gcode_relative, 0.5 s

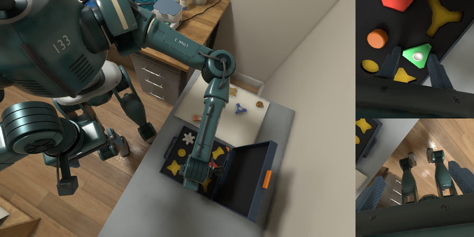R 352 9 293, 0 0 -100, 0 -100 0, 110. L 512 223 50, 0 0 -100, 77 -64 0, 47. Base. Camera 517 155 731, -32 18 -93, 47 88 1

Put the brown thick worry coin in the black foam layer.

T2 G91 G1 X-25.7 Y74.7 Z26.6 A0.1 B-0.2 C4.9 S47.2
